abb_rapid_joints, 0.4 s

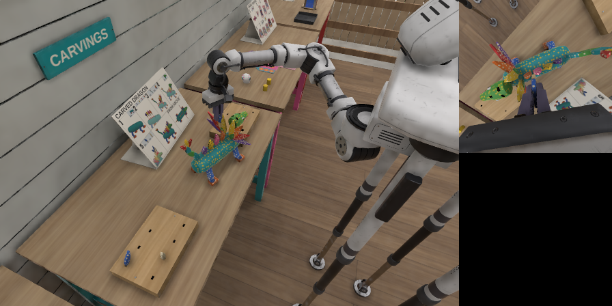R joints 49 108 -83 100 -71 92 -106, 735 36 278, 1 2 -100, 36 93 3, 7. Torso joints 672. Base. Camera 283 732 933, 34 -60 -72, -86 -51 2
MoveAbsJ [49.2,108.0,-82.9,100.2,-70.7,92.1,-105.8], vmax, fine, tool0;
g_MoveTo 7.1;
Set_torso [672.1];
Set_base [0.0,0.0,0.0];

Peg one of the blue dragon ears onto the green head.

MoveAbsJ [57.3,105.6,-80.9,98.0,-72.3,95.1,-125.2], vmax, fine, tool0;
g_MoveTo 0.6;
Set_base [0.1,-0.2,0.0];
